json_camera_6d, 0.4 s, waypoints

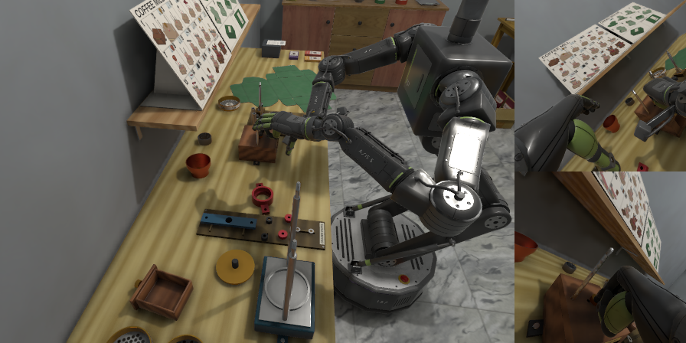R 20 -142 1180, -45 38 81, -63 -77 1, 0, tips 21 44 80, 17 50 125, 6 44 74, -10 40 66, -22 39 60. L 52 -100 930, -40 45 80, 70 71 -5, 96, tips 15 12 123, 21 -106 124, 4 -106 125, -13 -107 122, -28 -104 102. Base. Camera 760, 0 -75 -66
{"right": {"position": [0.020, -0.142, 1.180], "rotation": [-0.629, 0.503, -0.592, -0.632, -0.775, 0.013], "gripper": 0.000, "thumb": [0.021, 0.044, 0.080], "index": [0.017, 0.050, 0.125], "middle": [0.006, 0.044, 0.074], "ring": [-0.010, 0.040, 0.066], "little": [-0.022, 0.039, 0.060]}, "left": {"position": [0.052, -0.100, 0.930], "rotation": [0.591, -0.537, 0.602, 0.701, 0.711, -0.053], "gripper": 0.096, "thumb": [0.015, 0.012, 0.123], "index": [0.021, -0.106, 0.124], "middle": [0.004, -0.106, 0.125], "ring": [-0.013, -0.107, 0.122], "little": [-0.028, -0.104, 0.102]}, "base": [0.000, 0.000, 0.000]}

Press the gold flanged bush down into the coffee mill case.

{"right": {"position": [0.015, -0.164, 1.172], "rotation": [-0.636, 0.514, -0.575, -0.644, -0.765, 0.028], "gripper": 0.000, "thumb": [0.022, 0.045, 0.080], "index": [0.017, 0.047, 0.124], "middle": [0.006, 0.043, 0.075], "ring": [-0.010, 0.040, 0.066], "little": [-0.022, 0.039, 0.060]}, "left": {"position": [0.049, -0.099, 0.931], "rotation": [0.591, -0.538, 0.601, 0.702, 0.710, -0.054], "gripper": 0.096, "thumb": [0.015, 0.012, 0.123], "index": [0.021, -0.106, 0.124], "middle": [0.004, -0.106, 0.125], "ring": [-0.013, -0.107, 0.122], "little": [-0.028, -0.104, 0.102]}, "base": [0.000, 0.000, 0.000]}
